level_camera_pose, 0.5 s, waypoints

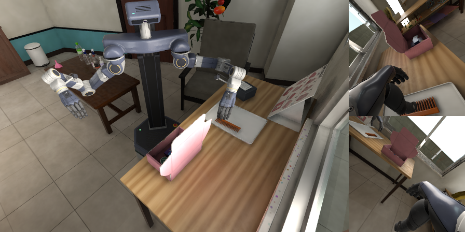R -552 688 748, 13 98 -11, 74 -17 -65, 84, tips 15 -3 124, 21 96 126, 4 96 125, -12 98 122, -27 97 106. L 262 726 763, -1 100 0, 47 0 88, 64, tips 15 -7 124, 21 -86 126, 4 -86 126, -13 -86 122, -28 -89 109. Base. Camera 1621, -2 70 71, 100 2 0
R362672437513598489574483435084t500500500i500500500m500500500r500500500l500500500 L566681441499600500547500588064t500500500i500500500m500500500r500500500l500500500 B500500500

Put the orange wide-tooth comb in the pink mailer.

Rt499500500l500501499 L579690444500600500564500577064
